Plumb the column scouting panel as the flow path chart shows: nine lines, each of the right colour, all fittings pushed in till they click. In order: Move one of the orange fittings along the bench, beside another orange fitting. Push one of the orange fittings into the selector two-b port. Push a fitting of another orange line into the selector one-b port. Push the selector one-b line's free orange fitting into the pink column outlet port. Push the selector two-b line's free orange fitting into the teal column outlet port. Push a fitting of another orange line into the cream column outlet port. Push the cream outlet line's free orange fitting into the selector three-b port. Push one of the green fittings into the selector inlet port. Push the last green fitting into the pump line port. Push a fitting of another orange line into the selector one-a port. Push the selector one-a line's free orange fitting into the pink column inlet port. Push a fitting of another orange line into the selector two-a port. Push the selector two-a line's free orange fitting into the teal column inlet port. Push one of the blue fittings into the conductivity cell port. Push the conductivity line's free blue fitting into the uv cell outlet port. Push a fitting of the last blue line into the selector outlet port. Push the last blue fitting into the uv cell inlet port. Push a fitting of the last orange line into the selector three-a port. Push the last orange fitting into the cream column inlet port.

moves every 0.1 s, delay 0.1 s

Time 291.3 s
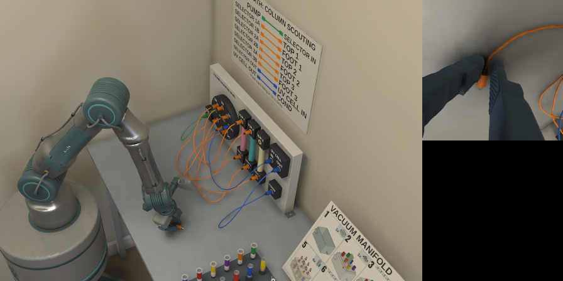C543 R476860526516594530545466583014e438709510

hold
hold
R499501500500500500495
hold
hold
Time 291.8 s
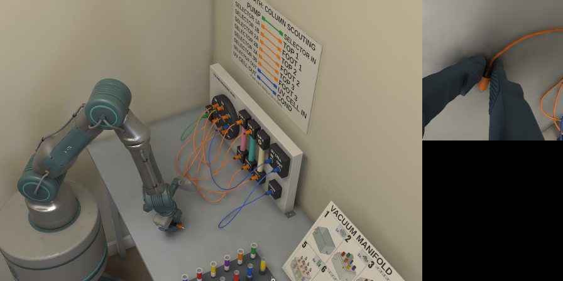C543 R476860526516594530544466583012e438709510

hold
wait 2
R500495501500501499494
R502488502500500499494
R507477506498497499494
R513469509496493499500
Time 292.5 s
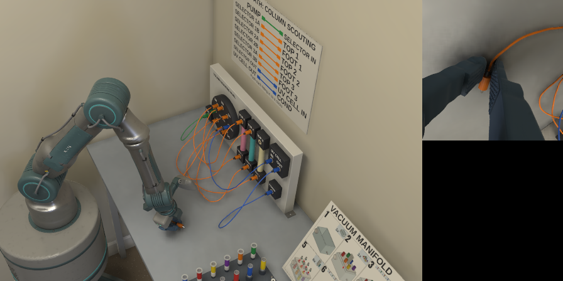C543 R477857527517594530544465583011e434706512

R520464514494488499500
R525462517493485499500
R528462518493484499500
R528462518493483499500
R529463518493483499500
